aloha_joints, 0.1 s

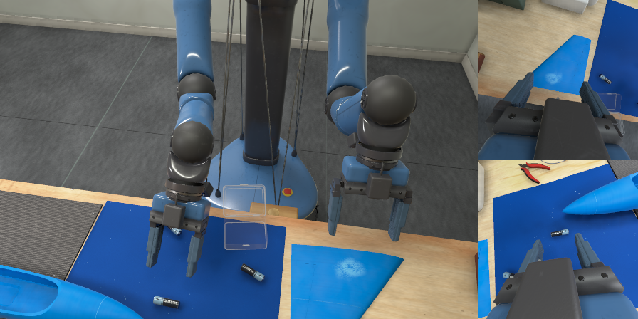R joints -14 55 64 -14 -76 18, 833 -82 76, 70 -6 -71, -10 -100 0, 65. L joints 2 59 80 0 -110 0, 751 244 146, 47 2 -88, 5 -100 0, 94. Torso joints 545. Camera 1119 85 702, -66 -10 -74, -16 99 0
[0.041, 1.023, 1.390, -0.001, -1.928, 0.005, 1.00, -0.242, 0.964, 1.112, -0.241, -1.328, 0.306, 0.69, 0.545]

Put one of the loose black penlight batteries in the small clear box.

[0.041, 1.023, 1.389, -0.001, -1.927, 0.005, 1.00, -0.221, 0.994, 0.982, -0.208, -1.219, 0.279, 0.69, 0.545]
